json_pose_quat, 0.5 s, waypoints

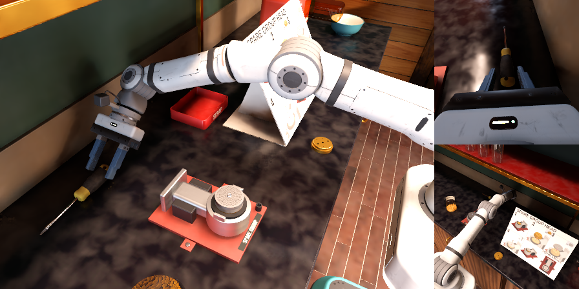R 802 274 954, 1 77 -64, 100 0 1, 48. Base. Camera 319 640 1506, 34 -68 -65, -88 -47 2
{"arm": {"position": [0.802, 0.274, 0.954], "rotation": [0.296, -0.640, -0.642, -0.301], "gripper": 0.048}, "base": [0.000, 0.000, 0.000]}

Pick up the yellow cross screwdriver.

{"arm": {"position": [0.803, 0.276, 0.937], "rotation": [0.295, -0.643, -0.639, -0.302]}}
